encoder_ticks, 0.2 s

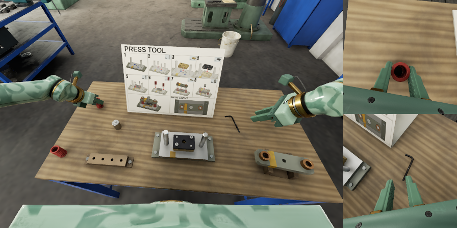R joints 75 84 -86 125 -115 57 -19, 413 -314 142, 36 34 -87, 70 -71 1, 24. L joints 89 56 -117 84 -112 34 14, 574 366 39, 48 -13 -87, -27 -96 0, 31. Torso joints 386. Base. Head 0 54. Camera 123 0 553, 59 0 -81, 0 -100 0
2906,3005,1065,3465,744,2693,1833,24,3059,2683,717,3000,773,2433,2209,31,386,0,0,2048,2048,2662

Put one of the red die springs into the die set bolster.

2905,3005,1065,3465,745,2692,1833,24,3078,2695,717,3021,771,2451,2201,21,386,0,0,2048,2048,2662
